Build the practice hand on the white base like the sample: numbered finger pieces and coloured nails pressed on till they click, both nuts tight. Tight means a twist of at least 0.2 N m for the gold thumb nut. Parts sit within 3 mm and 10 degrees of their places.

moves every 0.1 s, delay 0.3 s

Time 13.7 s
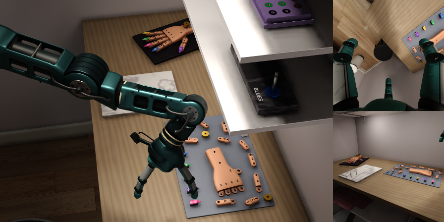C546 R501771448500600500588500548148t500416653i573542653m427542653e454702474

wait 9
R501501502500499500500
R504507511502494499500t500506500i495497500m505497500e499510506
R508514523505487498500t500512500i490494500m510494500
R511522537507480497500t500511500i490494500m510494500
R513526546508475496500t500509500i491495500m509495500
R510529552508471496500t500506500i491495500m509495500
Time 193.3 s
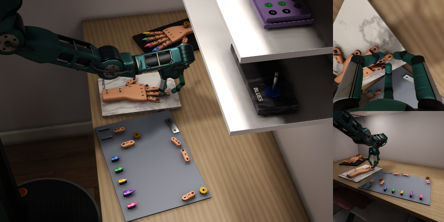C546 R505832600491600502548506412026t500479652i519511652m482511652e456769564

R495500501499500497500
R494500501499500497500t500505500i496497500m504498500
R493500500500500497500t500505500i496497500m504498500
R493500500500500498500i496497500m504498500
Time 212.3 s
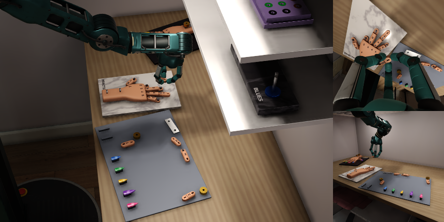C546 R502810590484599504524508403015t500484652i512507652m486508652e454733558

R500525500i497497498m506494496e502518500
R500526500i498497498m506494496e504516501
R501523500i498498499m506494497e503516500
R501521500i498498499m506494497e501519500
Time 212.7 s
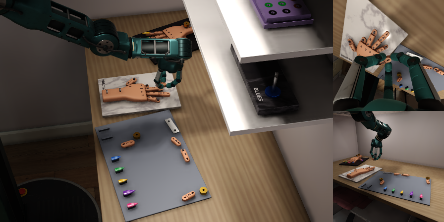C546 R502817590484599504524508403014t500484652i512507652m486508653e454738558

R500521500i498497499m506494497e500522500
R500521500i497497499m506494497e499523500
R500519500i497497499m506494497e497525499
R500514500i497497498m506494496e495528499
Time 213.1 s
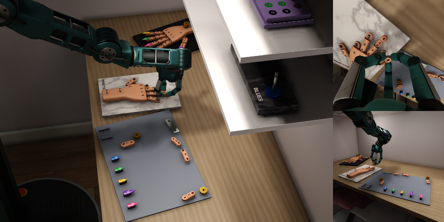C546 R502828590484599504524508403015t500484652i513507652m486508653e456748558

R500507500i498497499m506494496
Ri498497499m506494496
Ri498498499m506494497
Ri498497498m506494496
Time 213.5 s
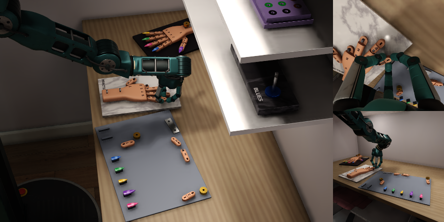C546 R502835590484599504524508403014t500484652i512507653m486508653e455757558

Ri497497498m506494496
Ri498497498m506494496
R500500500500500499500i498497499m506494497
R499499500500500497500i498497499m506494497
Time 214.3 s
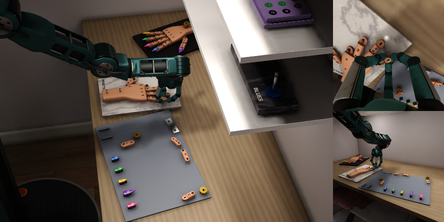C546 R502834590487599504524507403015t500484652i513507653m486508653e452760557

R500500500499500498500i497497499m506494496
R499502500i497497499m506494496
R500502500i498497499m506494496
R501502500i498497498m506494496
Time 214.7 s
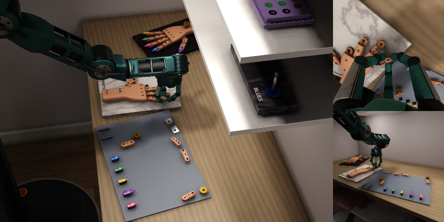C546 R502834591490599502525505403015t500484652i513507653m486508653e450763558

R500502500i498497498m506494496
R500502500i498497498m506494496
Ri498497499m506494497
Rt500505498i497497499m506494497
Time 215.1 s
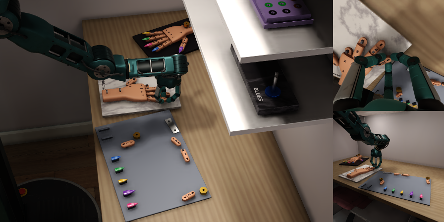C546 R502835591490599502526505403014t500484652i512507653m486508652e450763558

Ri497497499m506494497
Ri497497498m506494496
Rt500506498i497497498m506494497
Ri497497498m506494497
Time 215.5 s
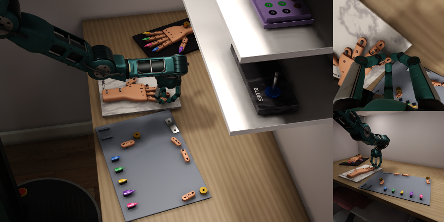C546 R502835591490599502525505403015t500484652i513507653m486508652e450763558

Rt500505498i498498499m505495498
Rt500502499i499499500m502498499
Rt500499500i501500500m500500499
Rt500498500m499501500
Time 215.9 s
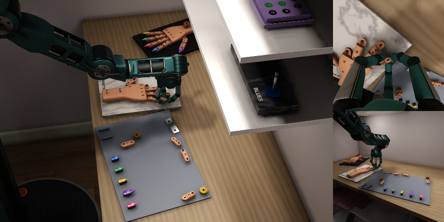C546 R502835591490599502525505403015t500484652i512507653m486508653e450763558

Rt500498500i502501500m498501500
Rt500498500i502501500m498501500
Rt500496500i504502500m497502500
hold
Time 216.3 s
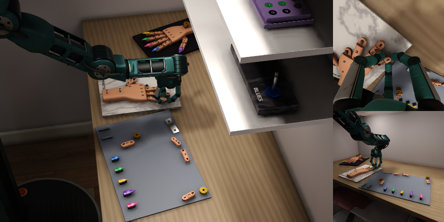C546 R502835591490599502525505403018t500482653i513508653m485509653e450763558

Rt500499500i504502500
hold
hold
R500496500
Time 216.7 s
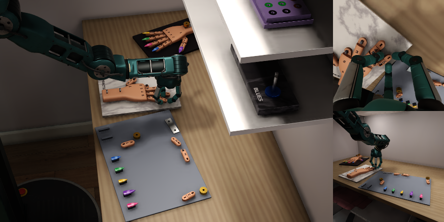C546 R502835591490599502525505403025t500478653i517510653m482510653e450763558

R500491500t500499500
R500488500
R500488500
R498492500500500499500
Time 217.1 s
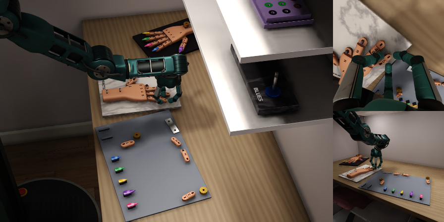C546 R502834591490599502525505403026t500479653i519511653m482511653e450763558

R496497500t500503500i497498500m502499500
R495500501500500498500t500506500i494497500m505497500
R495500502500500497500
R493501502499500497500t500506500i494497499m505497500
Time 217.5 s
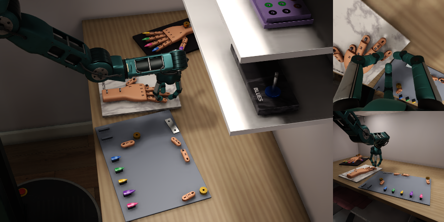C546 R501830591491600502525504403026t500479653i518511653m482511653e447766557

R493500502499499497500t500506500i494497499m505497500
R493500501499499497500t500505500i495497500m505497500
R493500501499500497500t500506500i495497500m505497500
R494500501500500497500t500506500i495497500m505497500
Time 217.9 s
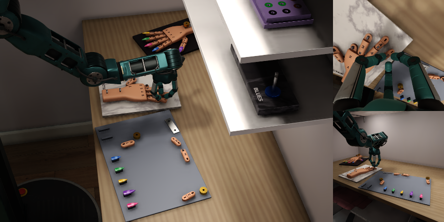C546 R499830591496600501526502403011t500487653i512507653m487507653e442771557

R496500501500500498500t500506500i495497500m505497500
R498500501t500503498i497498498m503498498
Rt500506497i493496496m507496496
R500500500t500506497i493496496m507496496
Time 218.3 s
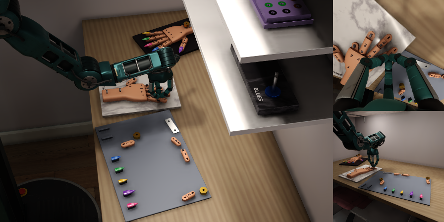C546 R496830592500600501526501404000t500492654i507504654m492505654e438774557

Ri493496497
hold
R501500500499499500500t500501499i498499498m502499498
R503500500499498501500t500492499i506504499m494504499
R504500500499498502500t500485499i513507499m488507499
R505500500498498503500t500485500i513507500m487507500
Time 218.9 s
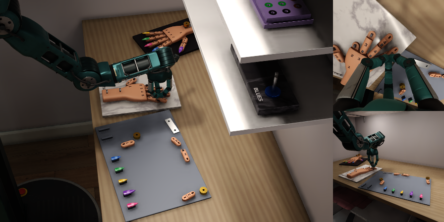C546 R496830592500600500526500404000t500493653i507504653m493504653e438774557

R506500500498497503500
R506500500498497504500t500496500
R506500499498497504500
R507500499498496503500
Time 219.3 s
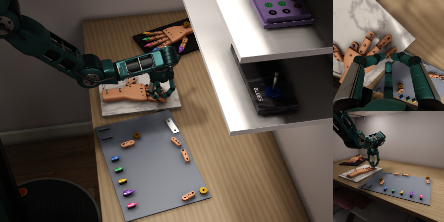C546 R498830592497600498529499404022t500480652i516509652m484509652e441771558

R506500500498496503500
R505500500498497503500
R504500500498498503500
R503500500499499502500
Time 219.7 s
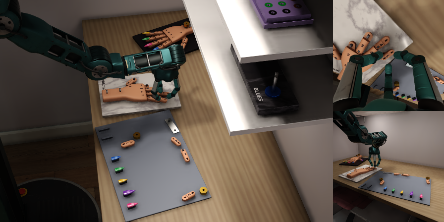C546 R501830591491599495535498406031t500476652i520512653m479512653e450762561

R502500500500499501500
hold
hold
R502502500
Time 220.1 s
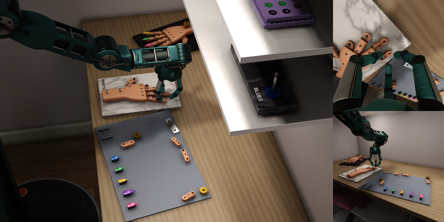C546 R502830591488599492537497407031t500476652i520512653m479512653e454756562

R503505500
R503507500501500499500
R501508500502500498500
R499509500
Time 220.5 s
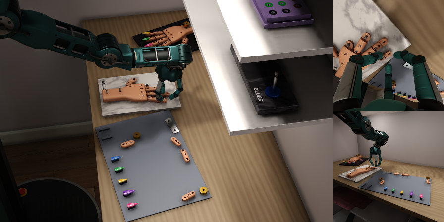C546 R502831591487599492538498408031t500476652i520512653m479512653e456754563

R498508500501500499500
R498506500
R498506500
hold
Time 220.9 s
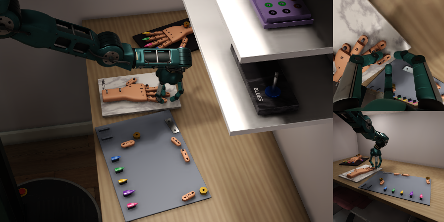C546 R503835591489599494538499407031t500477652i520512653m479512653e457752562

R500502501t500497501
hold
Rt500503501i495497500m504497500
hold
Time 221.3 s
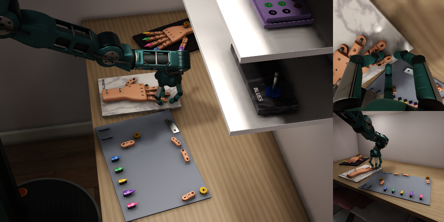C546 R502836591489599494538499407030t500477652i520512653m479512653e457752562

Rt500505500i495497500m505497500
Rt500506500i495497500m505497500
Rt500506500i495497500m505497500
Rt500501500i495497500m501500500
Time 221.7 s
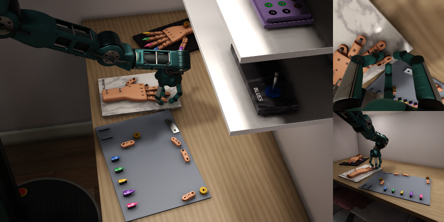C546 R502836591489599494538499407025t500479653i517510653m482511653e457752562

Rt500503498i497498498m504498498
Rt500506497i493496496m508495496
Ri494497496
hold
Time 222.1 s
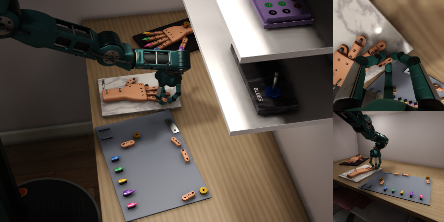C546 R502836592489599494538499407018t500483654i514508654m484509654e457752563

hold
hold
R500498500m508495496
R500494500499500500500
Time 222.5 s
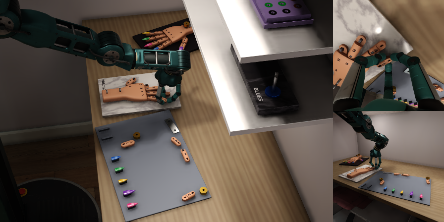C546 R502836591489599494538499407015t500484653i512507652m485509653e457752563

R500488500499500501500m508495496
R500484500499500502500t500506497
R500485500499500502500m508494495
Ri495497497m508494495
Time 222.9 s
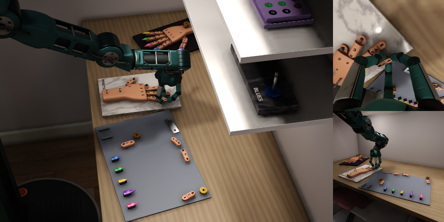C546 R502835591489599494538498407015t500484653i512507652m485509653e455755562

Ri494497497m508494495
Rm508494495
Rm508494495
R500500500499500497500t500506497m509494495
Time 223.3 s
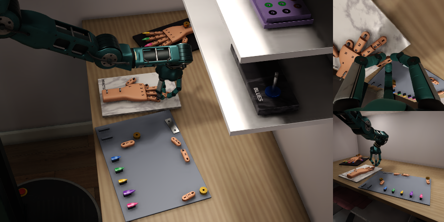C546 R502830591487599493538498407015t500484652i512507652m485508652e455755562

R499501500497500491500i494497497m509493496
R496503500494500487500t500507497m509493496
R496506501494500486500i494497497m509493495
R497509501495499488500i494497497m509493495
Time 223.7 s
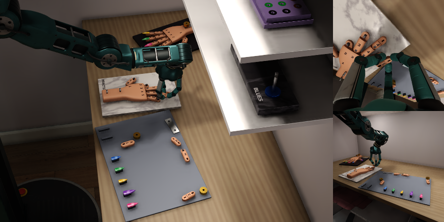C546 R503830591491599491538496408015t500484652i512507652m485508652e451761562

R499509500497499493500m509493495
R501507500499500497500m509493495
Rm509493495
R500501500m509493495
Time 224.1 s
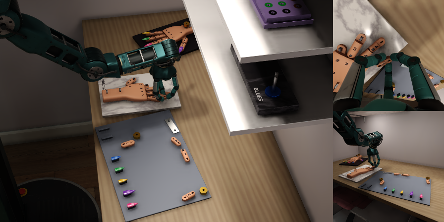C546 R502833591509598483536481409015t500484652i512507652m485508652e441770563

Ri494497497m509493495
Ri494497497m509493495
Ri494497497m509493495
Ri494497497m509493495
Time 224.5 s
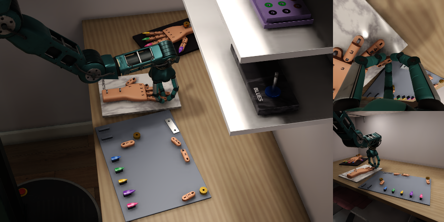C546 R502834591510598483536480409015t500484652i512507652m485508652e440771563

Ri494497497m509493495
Ri494497497m509493495
Ri494497497m509493495
R500500501499500501500i494498497m509493495
R500500502498500501500i494498498m509493495
R500500501498499501500i495498498m509492495
R500501500499499501500i495498498m509492495
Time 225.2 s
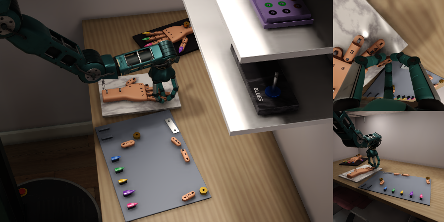C546 R502834591510598483536480409015t500484652i512507652m485508652e440771563

R501501501499500502500i494498497m509492495
R501500501498500501500i494498497m509492495
R500500501i494498497m509492495
R499502500i495498498m509492495
